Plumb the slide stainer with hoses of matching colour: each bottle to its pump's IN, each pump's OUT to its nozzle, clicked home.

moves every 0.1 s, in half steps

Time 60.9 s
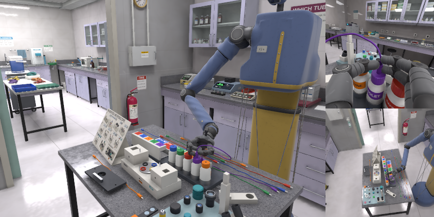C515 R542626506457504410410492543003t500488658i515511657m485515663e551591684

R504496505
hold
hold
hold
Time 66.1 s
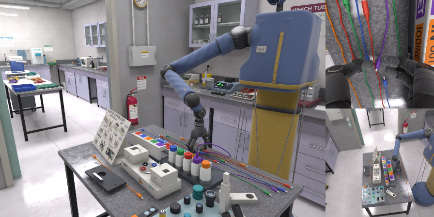C515 R556662579500600501412500452029t500474659i515525660m485525660e513544672

R504530497
R503528499
R504524502
R504520502
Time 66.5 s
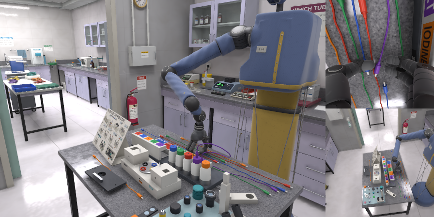C515 R556666578501600501412501453026t500477655i515525660m485525660e514547671

R504518502t500497503
R503516504t500496505
Rt500495506
Rt500494507
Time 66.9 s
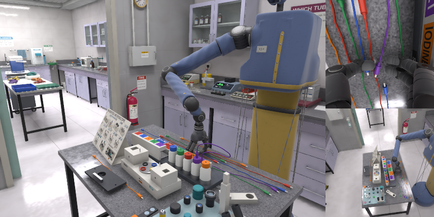C515 R556666578502600501412502453025t500477655i515525660m485525660e514547671

Rt500493508
R504508502t500493508
R503502499t500499506i500496500m500496500
Rt500503502i500495500m500495500
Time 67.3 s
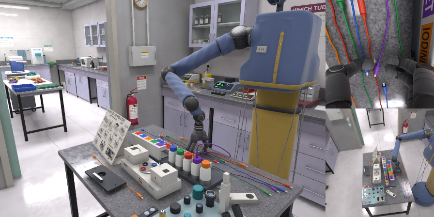C515 R556666577502600501412502453025t500476660i515523660m485523660e514547670

Rt500504500i500495500m500495500
Rt500505499i500495500m500495500
Ri500495500m500495500
Rt500503500i500495500m500495500
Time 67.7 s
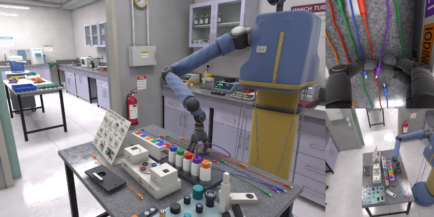C515 R556667578500600501412501453014t500481659i515517660m485517660e514548671

R502498501t500503500i500495500m500495500
Rt500504500i500495500m500495500
Rt500504500i500495500m500495500
Rt500504500i500495500m500495500
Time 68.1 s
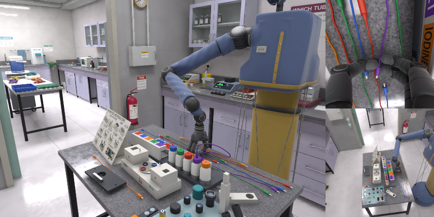C515 R556667578500600500412500453005t500484659i515511660m485512660e514548671

Rt500504500i500495500m500495500
Rt500505500i500495500m500498500
Rt500500499i500495500m500500499
Ri500495500m500500499
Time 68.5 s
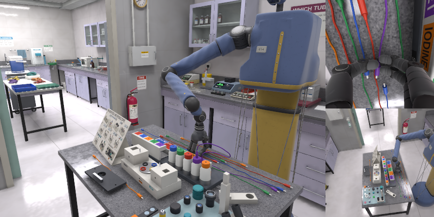C515 R556667578500600500412500453001t500485659i515506661m485511661e514548671

Rt500504497i500498498m500496498
Rt500507496i500497497m500494497
Rt500510495i500496496m500492496
R502492501
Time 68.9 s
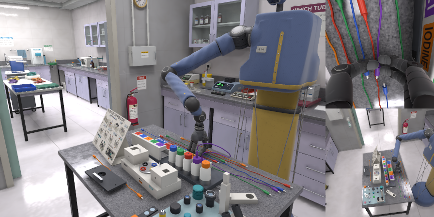C515 R556667578500600500412500453000t500486659i515505659m485510660e514548671

R504488502m500492497
R505490512
R506494523
R508496533
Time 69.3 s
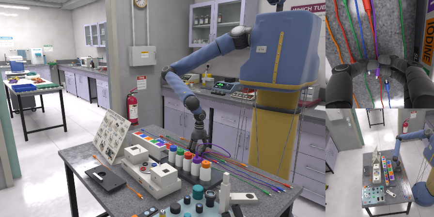C515 R557665581500600500412500452000t500486659i515505659m485510660e514547673

R509496539
R509498543
R511500544e499486538
R509500543
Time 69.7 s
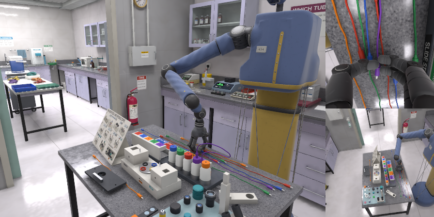C515 R558665590500600500412500453000t500487659i515505659m485510660e514545681

R509502543
R510502541
R509502543
R509504543
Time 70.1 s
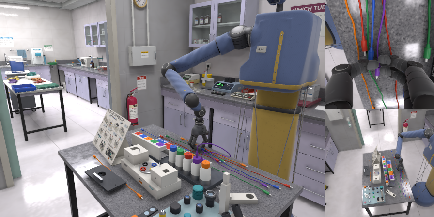C515 R560665599500600500412500452000t500486659i515505659m485510660e514543689

R508506540
R509504530t500507496i500497498m500493497
R507504522
R503502511t500503497i500502499m500498498
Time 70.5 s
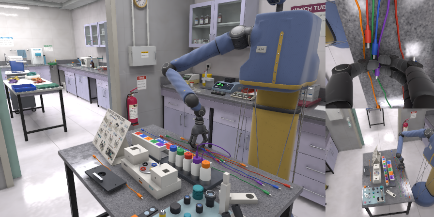C515 R561667605500600500412500452000t500486659i515505659m485510660e515542695

Rt500495498i500511500m500506499
Rt500490501i500516501m500512500
Rt500489501i500516501m500513500
Rt500493501i500510501m500509501
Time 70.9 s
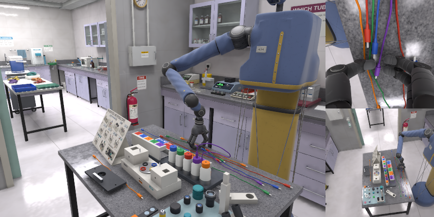C515 R560667605500600500412500453021t500478659i515520660m485521660e515542695

Rt500496499m500503500
Ri500501500
Rt500498500
Rt500500501
hold
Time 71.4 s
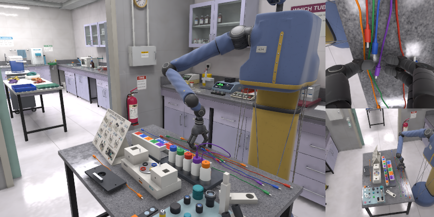C515 R561667605500600500412500453025t500475658i515523660m485523660e515542695

R504502500
R504504500t500501500
R502504501
hold
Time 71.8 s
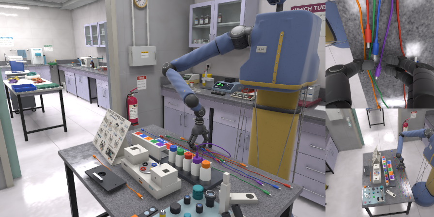C515 R561668606500600500412500452024t500476658i515523660m485523660e515542695

R500504500
Rt500500501
hold
Rt500500502
hold
R500498500
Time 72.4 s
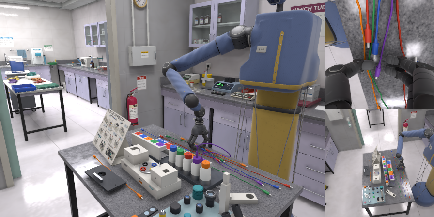C515 R561668606501600501412501453024t500476658i515523660m485522660e515542695

R499494502
R499498502t500501501
R501502503
R501502503
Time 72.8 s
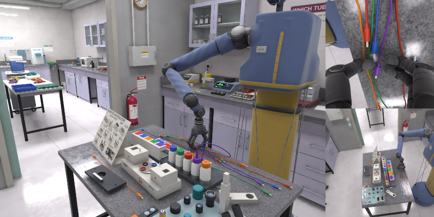C515 R560667606500600500412501453024t500476659i515523660m485522660e515542696

R501504503t500505500i500496500m500496500
Ri500495500m500495500
Rt500499500
Rt500498500i500495500m500495500
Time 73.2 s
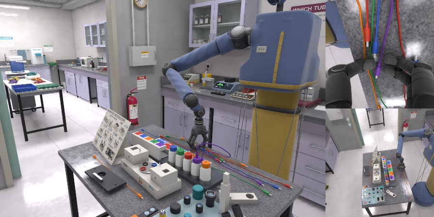C515 R560668606500600501412501453017t500479658i515519660m485518660e515542696

Ri500495500m500495500
Ri500495500m500495500
Ri500495500m500495500
Ri500495500m500495500
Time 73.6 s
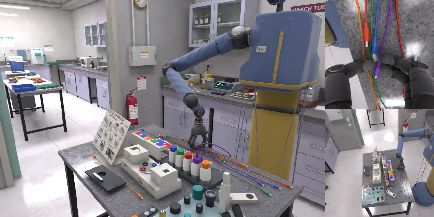C515 R560668606500600500412501453014t500477658i515513660m485513660e515542696

Ri500495500m500495500
Ri500495500m500495500
Ri500495500m500495500
Ri500495500m500495500
